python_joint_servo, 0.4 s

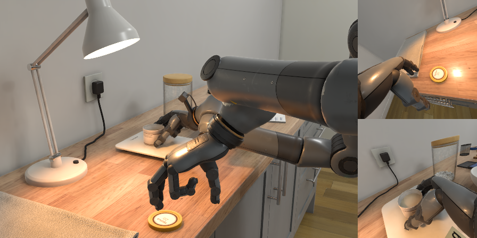R joints -11 11 37 103 -17 -47 96, 390 -692 39, 71 -25 -65, -27 -96 8, 79, tips 17 -6 123, 28 90 125, 6 89 125, -13 41 61. L joints 87 15 -78 83 -128 69 -102, 483 -213 89, -2 -7 -100, -96 28 0, 85, tips 17 4 123, 28 -97 125, 6 -98 124, -13 -40 66. Torso joints 662. Camera 720 390 439, -33 -90 -30, -94 35 -1
right.servo_j([-0.196, 0.199, 0.640, 1.799, -0.295, -0.823, 1.682])
right.gripper.move(0.079)
right.move_thumb(0.017, -0.006, 0.123)
right.move_index(0.028, 0.090, 0.125)
right.move_middle(0.006, 0.089, 0.125)
right.move_ring(-0.013, 0.041, 0.061)
left.servo_j([1.514, 0.264, -1.365, 1.449, -2.240, 1.206, -1.778])
left.gripper.move(0.085)
left.move_thumb(0.017, 0.004, 0.123)
left.move_index(0.028, -0.097, 0.125)
left.move_middle(0.006, -0.098, 0.124)
left.move_ring(-0.013, -0.040, 0.066)
torso.move(0.662)

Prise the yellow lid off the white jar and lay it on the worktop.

right.servo_j([-0.266, 0.219, 0.625, 1.875, -0.255, -0.860, 1.701])
right.gripper.move(0.089)
right.move_thumb(0.017, -0.006, 0.124)
right.move_index(0.029, 0.099, 0.125)
right.move_middle(0.006, 0.099, 0.125)
right.move_ring(-0.013, 0.040, 0.066)
left.servo_j([1.513, 0.263, -1.366, 1.449, -2.241, 1.206, -1.777])
left.move_index(0.028, -0.098, 0.125)
left.move_middle(0.006, -0.097, 0.124)
left.move_ring(-0.013, -0.040, 0.067)
